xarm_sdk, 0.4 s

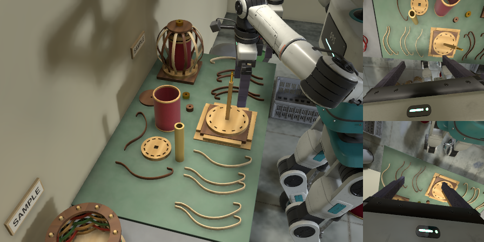R 298 -200 259, 0 0 -100, 0 100 0, 128. L 418 121 299, 0 0 -100, 0 -100 0, 128. Base. Camera 541 983 958, 4 -73 -68, -100 -5 -1
right.set_servo_cartesian([297.8, -199.6, 259.0, 179.8, 0.2, 179.9])
right.set_gripper_position(850)
left.set_servo_cartesian([418.4, 120.9, 299.4, 179.8, 0.0, 0.1])
left.set_gripper_position(850)
base.move(0.0, 0.0, 0.0)

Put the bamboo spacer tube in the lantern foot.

right.set_servo_cartesian([299.7, -200.3, 258.5, 179.7, -0.1, 179.9])
left.set_servo_cartesian([420.4, 120.1, 298.5, 180.0, 0.1, 0.1])
base.move(56.3, -2.2, -4.5)
